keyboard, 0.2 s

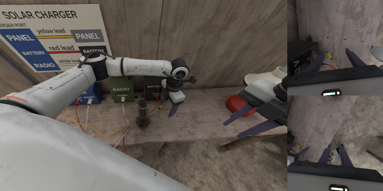R 309 318 127, 0 100 0, 46 0 -89, 37. L 130 462 303, 1 100 0, 32 0 -95, 89. Base. Camera 495, 0 76 65, 100 0 0

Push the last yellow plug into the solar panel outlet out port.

L> f4
